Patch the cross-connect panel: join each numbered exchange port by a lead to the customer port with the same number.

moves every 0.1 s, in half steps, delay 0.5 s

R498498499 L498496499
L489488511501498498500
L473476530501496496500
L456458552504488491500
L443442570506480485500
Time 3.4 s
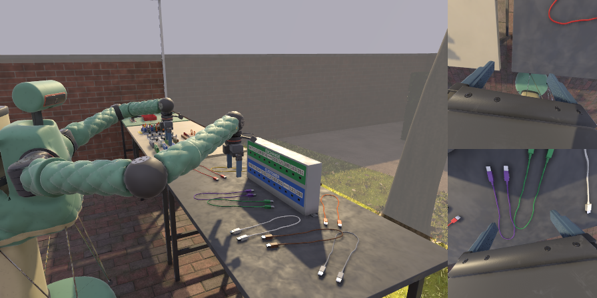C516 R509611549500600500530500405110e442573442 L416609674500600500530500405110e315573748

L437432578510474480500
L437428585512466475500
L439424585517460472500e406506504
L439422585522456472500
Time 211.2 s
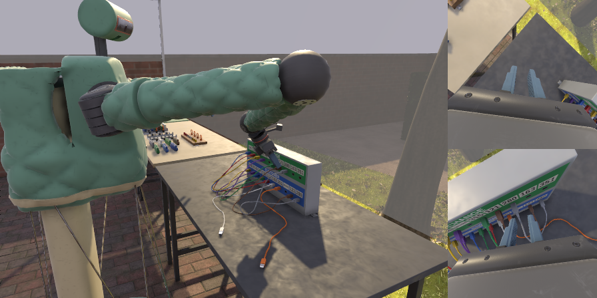C516 R552599535552585508515500401024e541506414 L479570676530587540580500440024e349529707

R435530442500564500500
R433538441500564500500
R428546437499564502500e506554502
R424550436499564502500e503548499
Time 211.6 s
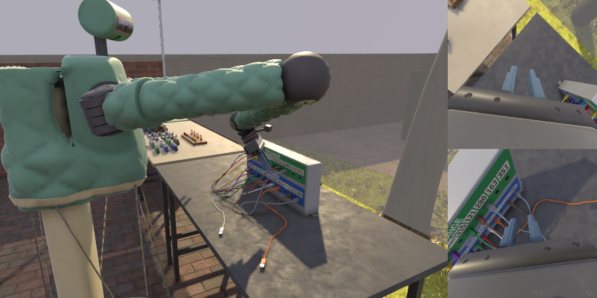C516 R542599525550585484469500405024e543507418 L480570676530587540580500440024e349529707

R425552438500564500500e502520505
R423554440500566500500e500526496
R422552441500564500500e495546474
R422554441500564500500e489562457
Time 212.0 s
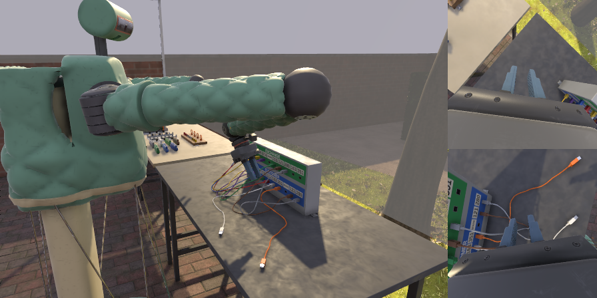C516 R528606513536586463428501430024e545516420 L480570676530587540580500440024e349528707

R429554444500560500500e484560453
R435556451502554501500e480560453
R455552467502536501500e485548468
R473548481500522500500e492538486
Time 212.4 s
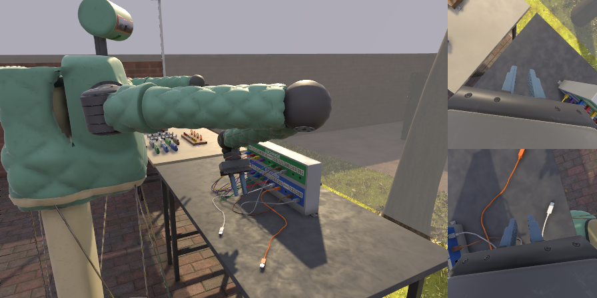C516 R512618500515586450404500471024e545522418 L480570676530587540580500440024e349528707

R490528492
R497510497
R498498499
hold
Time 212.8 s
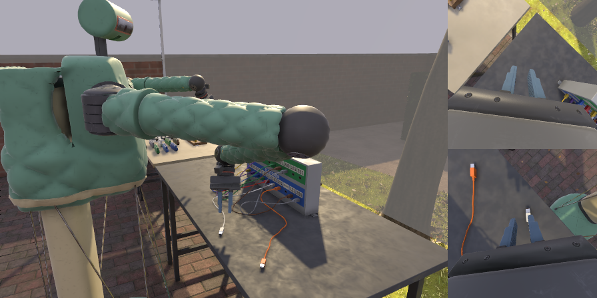C516 R497630489494586449401500512024e541535408 L480570676530587540580500440024e349529707

R499502497
R500520496502500501500
R498538495
R497544497
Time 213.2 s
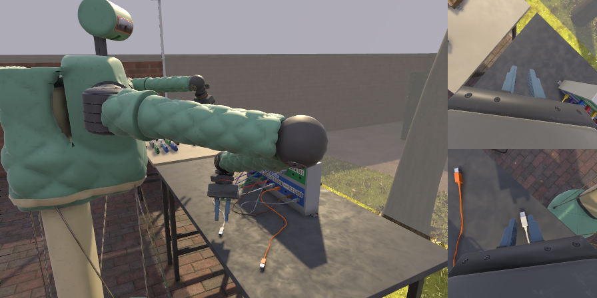C516 R496635488491586449402500518024e540540406 L480570676530587540580500440024e349529707

R499538497
R499522497
hold
hold
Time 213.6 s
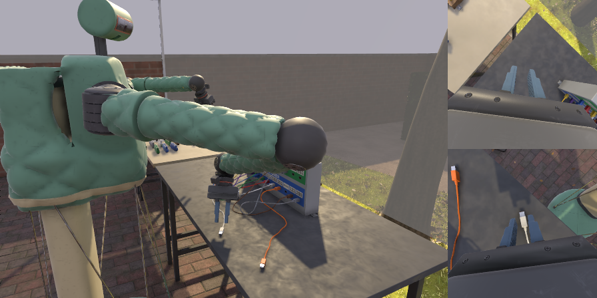C516 R495638488491586450402500518024e540541406 L480570676530587540580500440024e349528707

hold
R499498497502500501476
hold
hold
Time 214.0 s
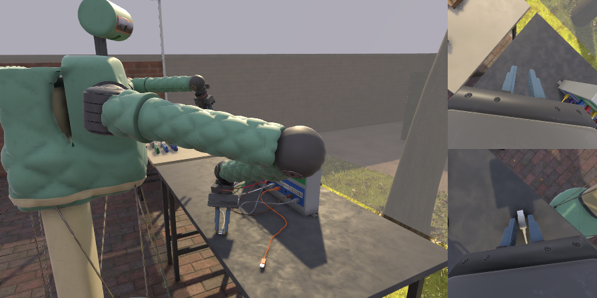C516 R495645487491586449402500518024e540546407 L480570676530587540580500440024e349529707

hold
hold
hold
hold
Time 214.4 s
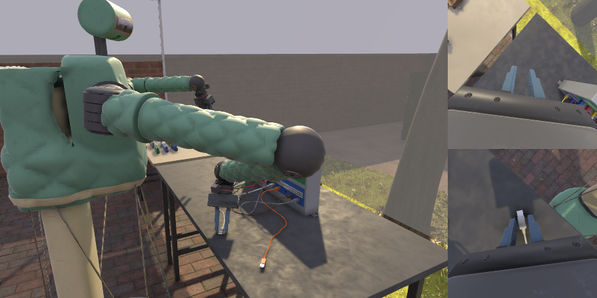C516 R495645487491586450402499518021e539546407 L480570676530587540580500440024e349529707

hold
R506472502500494500500
R516446508500484500500e511460515
R532434517500466500500e517446528
R547434523498450499500e520440538
R557436529500442500500e516438536
R560438532500438500500e513434533 Le510482502
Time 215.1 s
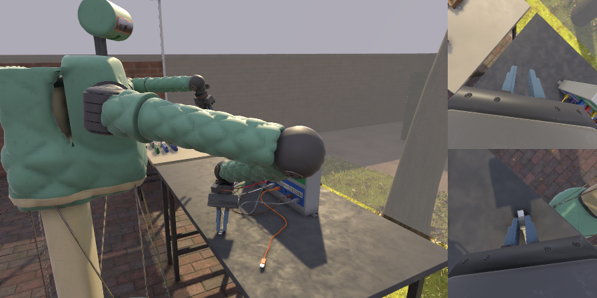C516 R495644487491586450401499517013e539546407 L480570676530587540580500440024e349529707

R564442534501436498500e509434532
R567442537501436498500
R566446541500438500500
R567450542500438500500
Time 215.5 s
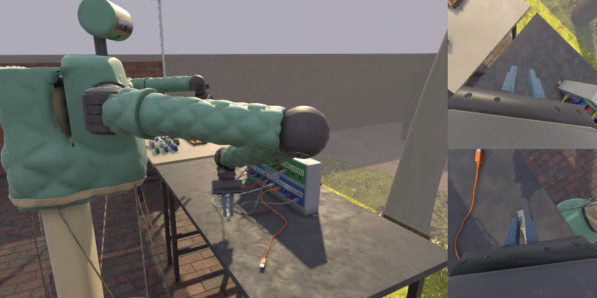C516 R503631492505586449401499489013e542536411 L480570676530587540580500440024e349529707

R569452544501436498500
R570454545501436498500e491446494
R570456547500436500500e489448489
R568458546500436500500e486456480
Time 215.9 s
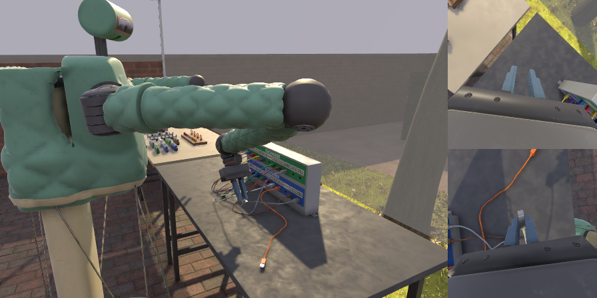C516 R519617501530586459420499440013e544518416 L480570676530587540580500440024e349529707

R567460548502436501500e484464474
R567462548502436501500e484468474
R564470545500436500500e486476475
R559480542501436498500e487486478
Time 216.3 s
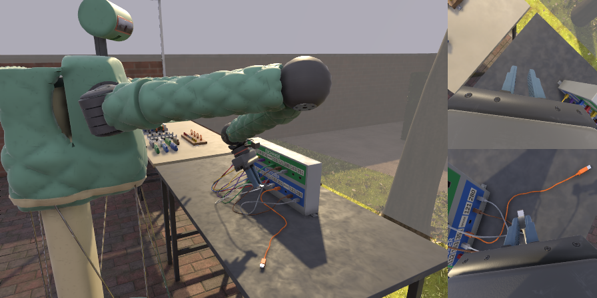C516 R533609510544586474450499413013e542509416 L480570676530587540580500440024e349529707

R550506537503438499500e492504482
R544532530502444501500
R537542521500462500500
R533538515500480500500
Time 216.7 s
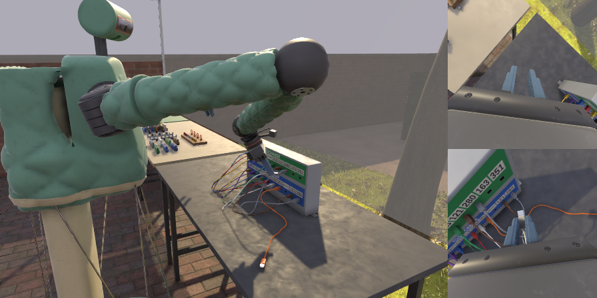C516 R547601521550586497495499400013e539501410 L480570676530587540580500440024e349529707

R518522509
hold
hold
hold
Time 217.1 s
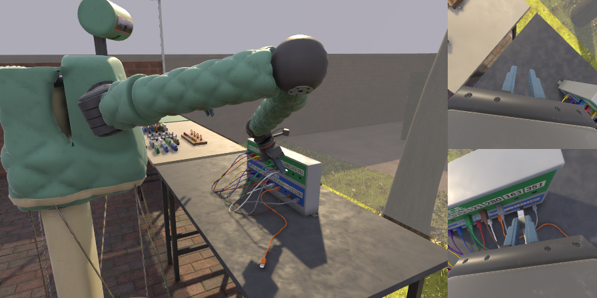C516 R558604528547586518536500407013e537500405 L480570676530587540580500440024e349528707

R500498496
hold
hold
R501500498
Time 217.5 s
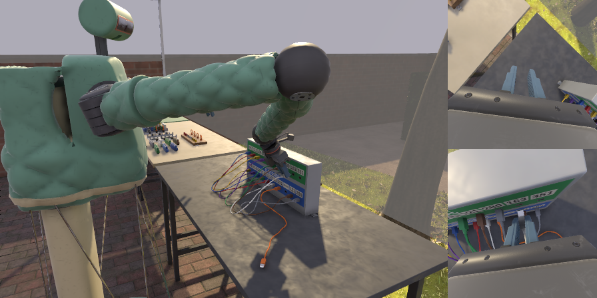C516 R562609530546586521541500409013e538503407 L480570676530587540580500440024e349529707

hold
hold
hold
R506496500503498499500
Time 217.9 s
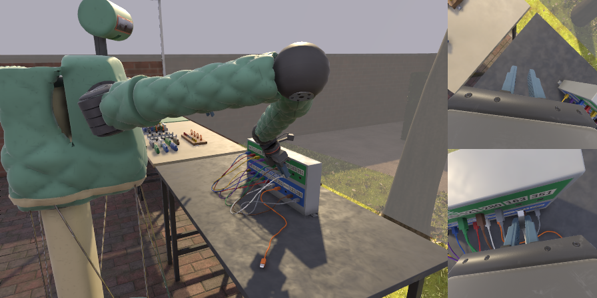C516 R562609530546586521541500409013e538503407 L480570676530587540580500440024e349529707

R515494506
R519496507
R516498508
R515498506
R516496504
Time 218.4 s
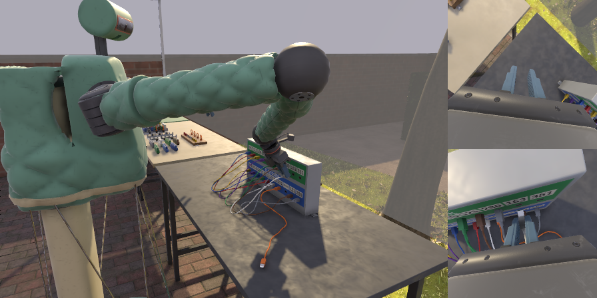C516 R562609530546586521541500409013e538503407 L480570676530587540580500440024e349529707

R517496505
R521496506
R519498505
hold
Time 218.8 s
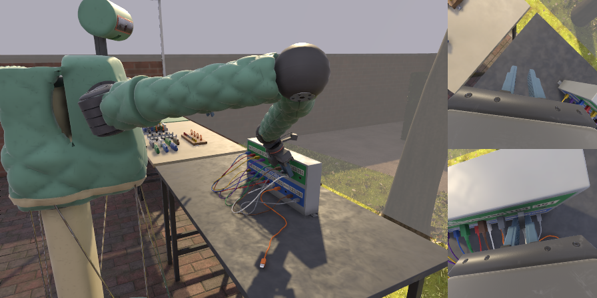C516 R566609532546586522542500409013e538503408 L480570676530587540580500440024e349529707

hold
R506498500e503500508
R499498497e502498507
R497496497e502500507
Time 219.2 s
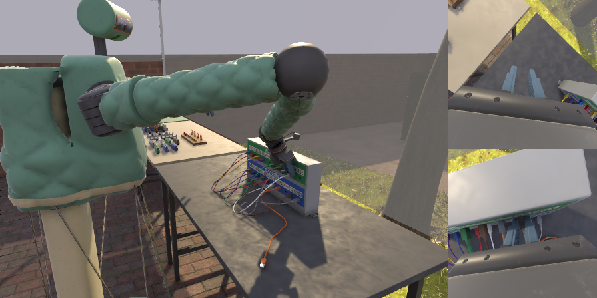C516 R567609533545587521542500409013e539503409 L479570676530587540580500440024e349528707

Re503506503
hold
hold
R499496497501500498511
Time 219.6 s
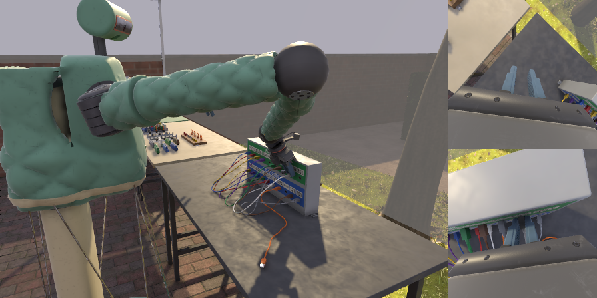C516 R567609533545586521542500409013e539503409 L480570676530587540580500440024e349528707

hold
hold
hold
hold
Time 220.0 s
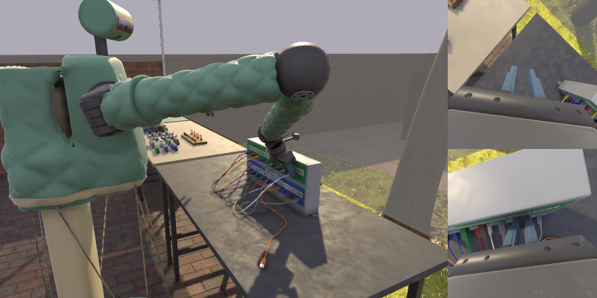C516 R567609533546586522542500409013e539503409 L480570676530587540580500440024e349529707

hold
hold
hold
R496498499
R494498498
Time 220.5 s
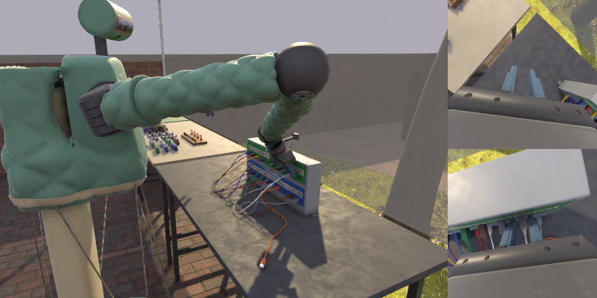C516 R567609533547586522542500409024e539503409 L480570676530587540580500440024e349529707

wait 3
R485474488500504500500
R472452474500512500500
R468452455500532500500e489480485
R470466439500550500500e493488491
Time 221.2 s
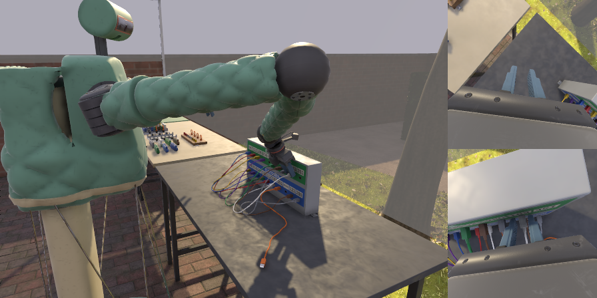C516 R567609533547586522542500409024e539503409 L480570676530587540580500440024e349529707

R475478432500558500500e496494499
R478486431500562500500
R477492427500566500500
R476496424500566500500
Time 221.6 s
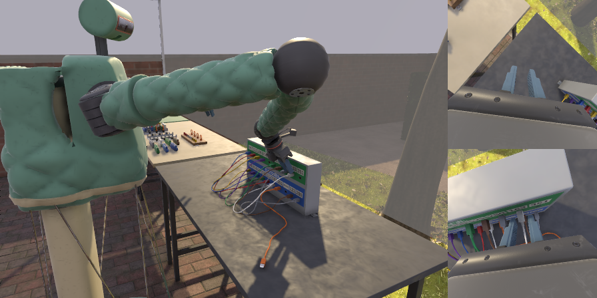C516 R563603529548586518536500407024e537501406 L480570676530587540580500440024e349529707

R471502420500564500500
R469510419498564499500e500514489
R466518416497564501500e498516488
R463524413499564502500e493524480
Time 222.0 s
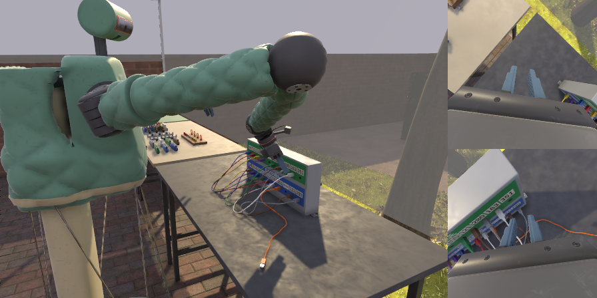C516 R558598514551586494488501401024e535499402 L480570676530587540580500440024e349529707

R463534408500564500500
R460540405500564500500
R458546404500564500500
R459548402498564499500e477542454
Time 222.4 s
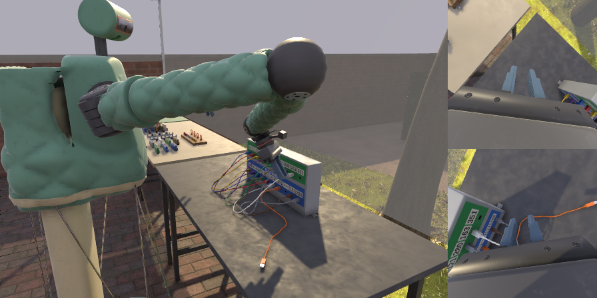C516 R552600499545586474449501414024e534501399 L480570676530587540580500440024e349529707

R458550404498562499500e471540448
R457548408500562500500e462540438
R457550408500562500500e456542438
R459548409500562500500e449540437
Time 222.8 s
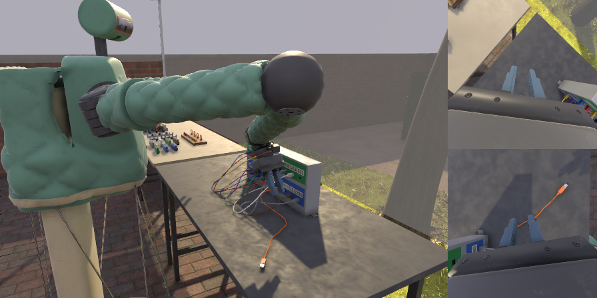C516 R544608480528586457416500446024e530508390 L480570676530587540580500440024e349529707

R460550416499558502500e451534440
R465550426500552500500
R477550450500534500500e470536467
R486546471500520500500e484544481
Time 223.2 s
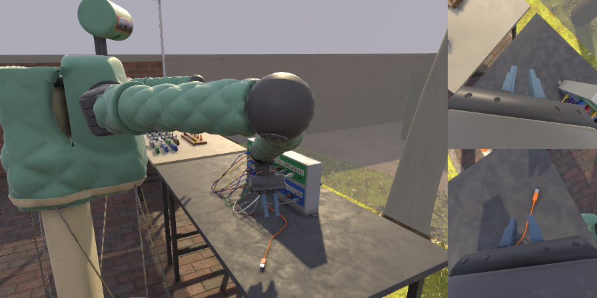C516 R536619460505586449400501490024e522517377 L480570676530587540580500440024e349529707

R494526489500508500500e495526496
Re500514500
hold
hold
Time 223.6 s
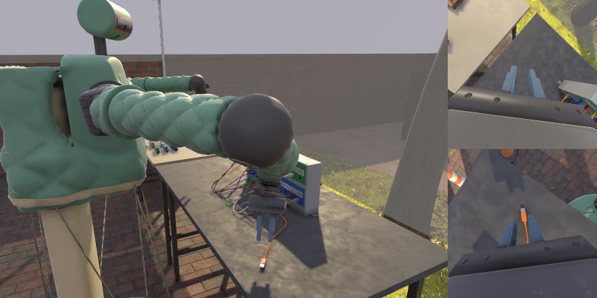C516 R528630444485586451405501531024e511524363 L480570676530587540580500440024e349529707

hold
hold
R500498500
hold
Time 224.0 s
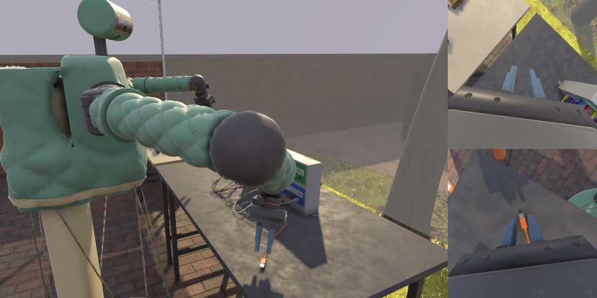C516 R527635441481586452407500536024e507530360 L480570676530587540580500440024e349529707

hold
hold
R501518498497494501500
R501538498492490503500
R501544498492492503500
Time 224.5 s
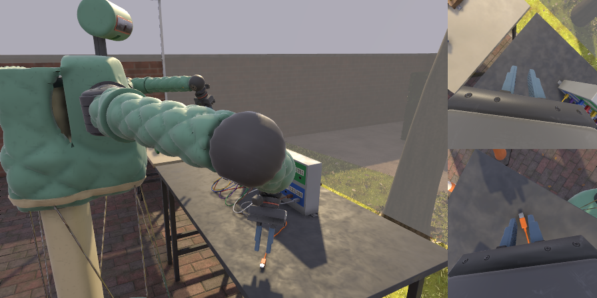C516 R527635442482586452407500536024e507530360 L480570676530587540580500440024e349529707

R501538498e528508528
R499524497500498500500e515508517
Re509502510
hold
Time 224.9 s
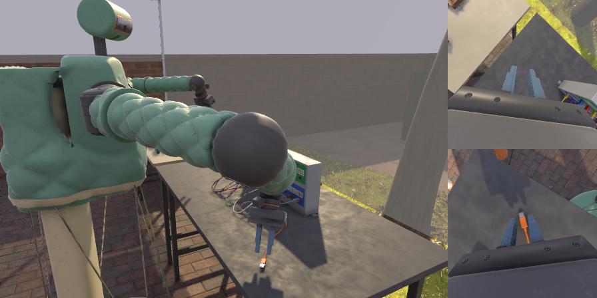C516 R527638442482585450406500533024e509531361 L479570676530587540580500440024e349529707

hold
R499498497500500500476
hold
hold
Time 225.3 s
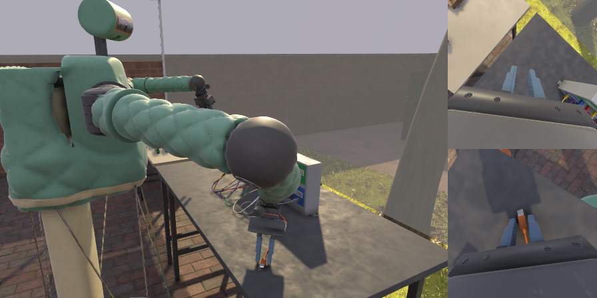C516 R527645442483583447405500531024e513533365 L480570676530587540580500440024e349529707

R498498499
hold
hold
hold
